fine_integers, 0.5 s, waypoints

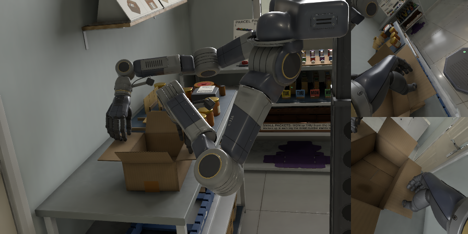R 626 -44 126, 0 0 -100, -1 100 0, 36, tips 16 21 125, 21 73 126, 4 72 125, -13 73 122, -27 75 110. L 357 50 128, 0 -1 -100, -1 100 -1, 37, tips 15 -21 125, 22 -72 126, 4 -73 125, -12 -73 121, -27 -75 109. Base. Camera 16 1247 668, 29 -90 -33, -96 -27 -11
62609,-4394,12629,-156,31392,3,3647,1565,2094,12467,2123,7272,12564,406,7209,12526,-1265,7292,12169,-2733,7500,10955,35736,4972,12827,-92,31403,-149,3694,1542,-2070,12471,2180,-7237,12611,443,-7291,12470,-1224,-7310,12121,-2744,-7499,10923,0,0,0

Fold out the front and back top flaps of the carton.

56870,-5985,18420,-113,31424,-96,3725,1519,1980,12474,2119,7264,12579,407,7252,12567,-1269,7286,12173,-2734,7493,10957,38176,6491,18202,-13,31424,10,3598,1534,-2086,12471,2229,-7076,12606,442,-7289,12474,-1226,-7302,12122,-2735,-7470,10923,0,12,2
